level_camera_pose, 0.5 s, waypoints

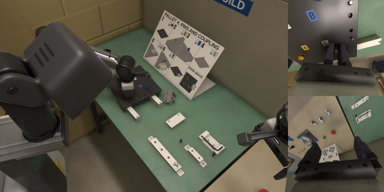R 316 502 228, 0 100 0, -26 0 96, 94. L -79 783 680, 0 100 0, 10 0 -99, 15. Base. Camera 847, 0 77 64, 100 0 0
R579625307500600500474500596094 L480696420500600500510500401015 B500500500

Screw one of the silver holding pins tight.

L480696420500600500514500401030
